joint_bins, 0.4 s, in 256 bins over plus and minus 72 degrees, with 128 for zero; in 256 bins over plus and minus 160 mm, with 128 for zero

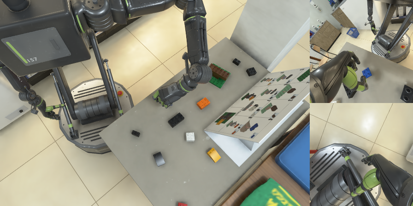R joints -45 13 -6 77 -133 23 -129, 8 -186 380, 2 78 -63, 27 -61 -74, 96, tips 15 -12 123, 21 106 124, 4 106 125, -13 107 122, -28 104 102. L joints 80 93 -100 105 125 -70 -96, 289 394 774, 0 -1 -100, 8 100 -1, 26, tips 16 -18 106, 16 -76 107, 6 -43 74, -10 -40 66, -22 -39 60. Torso joints 314. Base. Camera 650 244 1624, -39 10 -92, 29 96 -2

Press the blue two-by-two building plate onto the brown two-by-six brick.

128 128 128 128 128 128 128 255 128 128 128 128 128 128 128 128 128 128 128 128 128 128 128 127 127 128 127 128 129 127 71 128 128 128 128 128 128 128 128 128 128 128 128 128 128 128 128 128 128 128
